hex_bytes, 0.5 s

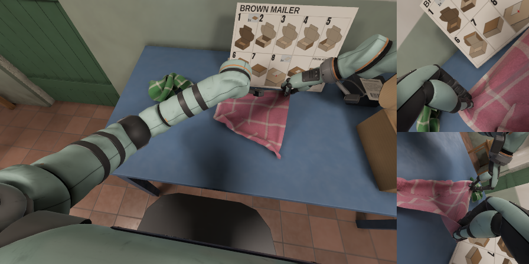R 289 416 376, 4 95 30, -99 0 14, 0, tips 11 35 106, 17 43 106, 2 42 107. L 89 450 404, 0 100 6, 3 6 -100, 0, tips 11 -33 105, 14 -43 105, 4 -41 105. Base. Head 9 54. Camera 563, -2 87 49, 100 2 0

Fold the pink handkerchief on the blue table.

8877E05E6807832800FFF8008008008008008008008008007D184F5F58627F79B6FFF800800800800800800800800800800800800800800
